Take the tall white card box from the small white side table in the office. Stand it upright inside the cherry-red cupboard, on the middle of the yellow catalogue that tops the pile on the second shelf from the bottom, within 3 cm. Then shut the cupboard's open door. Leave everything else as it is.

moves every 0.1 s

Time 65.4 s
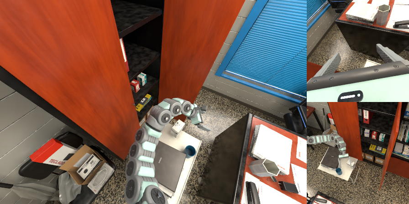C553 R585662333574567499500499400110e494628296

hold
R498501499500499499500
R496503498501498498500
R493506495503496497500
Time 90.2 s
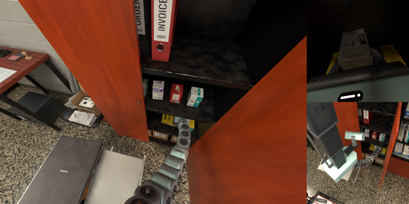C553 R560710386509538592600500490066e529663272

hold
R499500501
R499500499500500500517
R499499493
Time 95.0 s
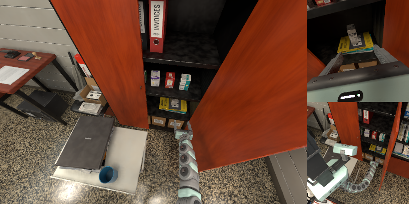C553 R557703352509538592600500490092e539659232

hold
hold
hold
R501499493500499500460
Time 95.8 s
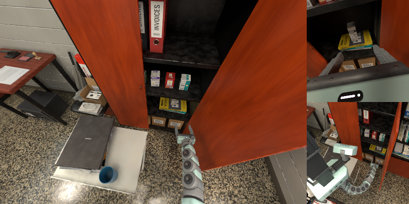C553 R558702341506540591600499494086e541657222

R505491446498494500460
R506491443497494500460
R506490443498493500460
R508491443498493499460
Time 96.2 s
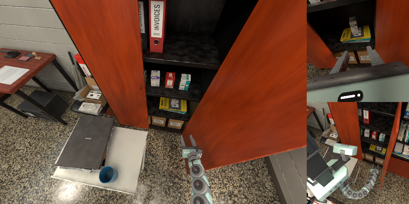C553 R560698318500545590600498501052e539653202

R508490444498493499460
R507490445497494500460e490495465
R507491445498494500464e487502469
R507491444498493500500e487505473
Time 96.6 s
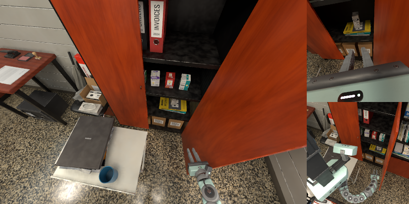C553 R562695298494548588600497508023e534651187

R507490443497493500500e489504476
R509490442497493500500e495499477
R508492442497493500500e499494476
R508492443497493500500
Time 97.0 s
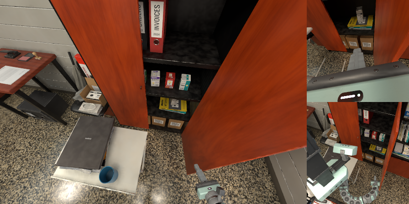C553 R565691272486551585598497518000e530651176

R510492447497493499500
R516494458497493499500e518485487
R524498471497493500500
R536502490497493500500
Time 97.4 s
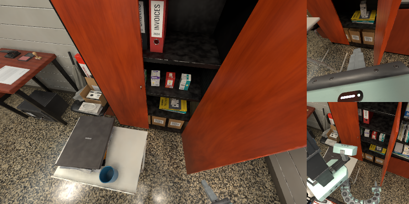C554 R569689255481555582597496525000e536645171

R544507505497494499500
R549509516496494499500
R549510522496495499500
R545509530497496499500
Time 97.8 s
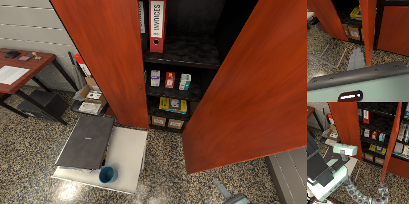C554 R590692258473558577594497535000e557644185

R536507536497496499500
R523505541
R513502543
R500502536
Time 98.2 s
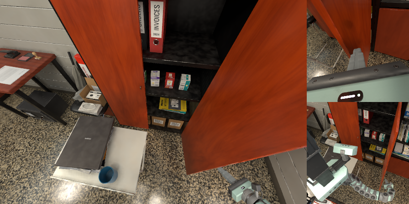C553 R600695274470560574592498539000e570640205

R493500527
R488500514
R484500506500500500500
R480501501
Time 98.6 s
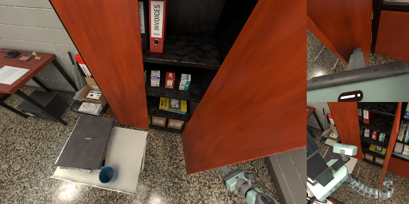C553 R597694281471560574592497539000e567643206

R477500500
R473500501501499500500
R470499501
R466499503502500501500
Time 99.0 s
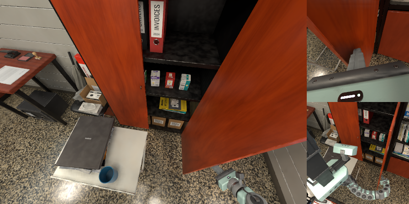C553 R587695282470560574592497539000e559646200

R460499505
R455499509502499501500e472512486
R451499512
R449498516502499501500
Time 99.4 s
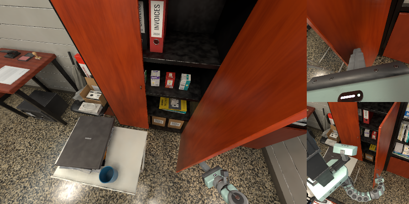C554 R567694285470559575592497539000e548650194

R447499519502499501500
R447499522502499501500
R449499526502499501500
R451499530502499501500e481507509
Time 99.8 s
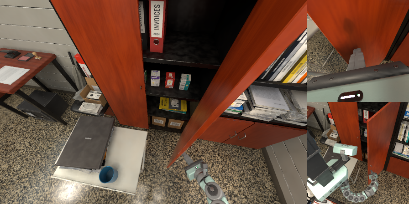C553 R545694295469557576592497540000e537651193

R453498533502499501500
R455498536502499501500
R457499538502499501500
R460499542
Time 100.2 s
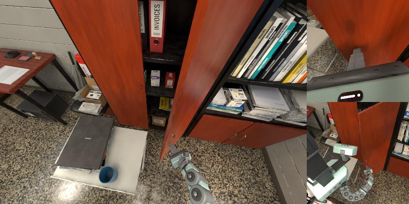C554 R526693309467555577591497541000e533653200

R463499545502500500500e499504533
R466499547502500500500
R469499549502500500500
R473499551502500500500
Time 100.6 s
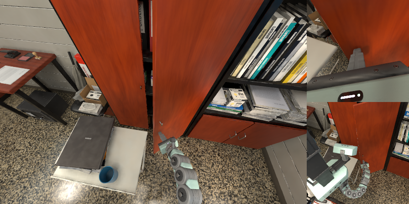C554 R511693328466553577591497542000e534654215

R476498553502500500500e496507550
R480498554502500499500e492508551
R483498554502500499500
R487500551
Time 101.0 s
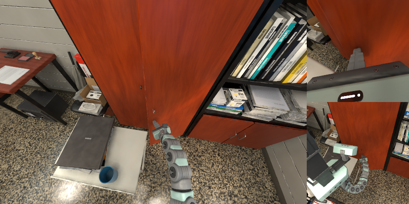C553 R502692349465551578590496543000e531657236

R490499549501501500500
R494500547501501500500
R495499544
R498499541501501499500
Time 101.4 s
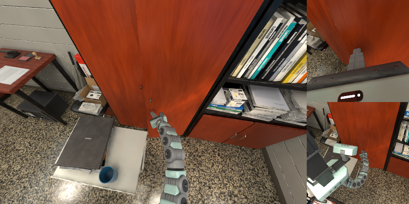C553 R498692366464550579590497543000e527658254

R499499538
R501500534501500499500
R502500531
R502500527
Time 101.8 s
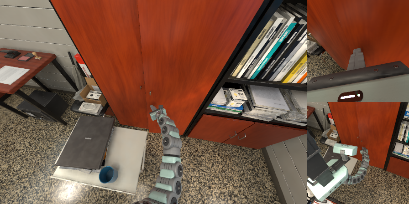C553 R498691383464548580590496543000e522657268

R502501523500501500500
R503500519
R502501515
R501501510500500499500
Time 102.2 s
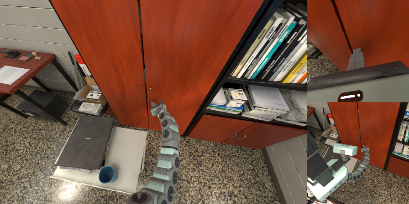C553 R499691391464548580590496543000e520655276

R500499507
hold
hold
hold
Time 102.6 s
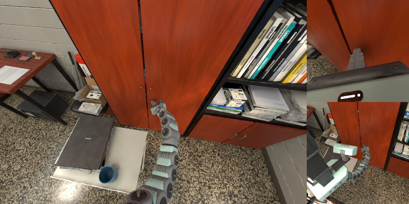C553 R499691392464548580590495543000e519655278

hold
hold
R501499496
R501498490500500500540
R503497479500500500540
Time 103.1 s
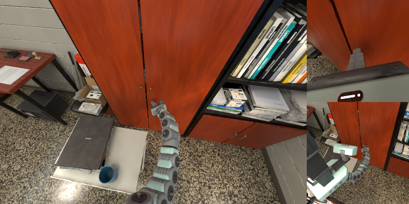C553 R499690390464548580590495543000e520655276

R503495470500500501540
R505494460500500500540
R505492455500500500540e516504456
R505492453500499501540
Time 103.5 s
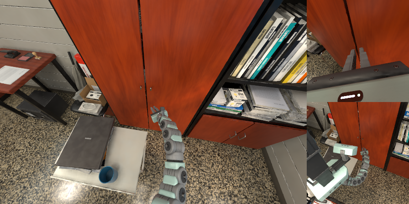C554 R501687373465548580591495542017e526656261

R505492456501499501540
R504495466500499501540
R501496478500499501540
R501498490500500501540
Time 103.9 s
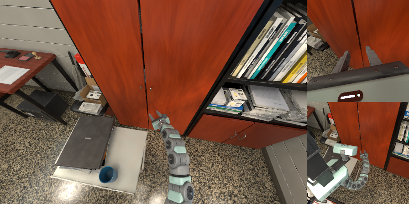C553 R502685361464548580590495543053e531655247

hold
hold
hold
hold
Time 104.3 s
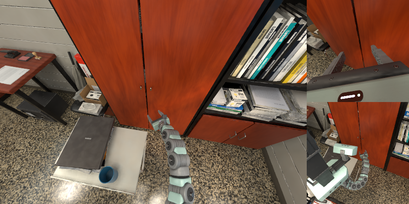C553 R502685360464548580590496543080e531655246

hold
hold
hold
hold
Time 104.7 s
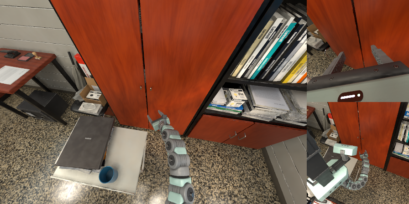C553 R502685360464548580590496543080e531655246

hold
hold
hold
hold
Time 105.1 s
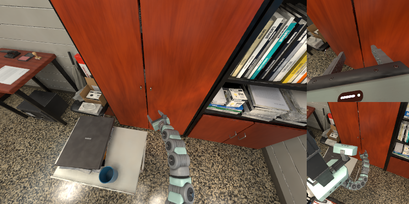C553 R502685360464548580590496543080e531655246

done
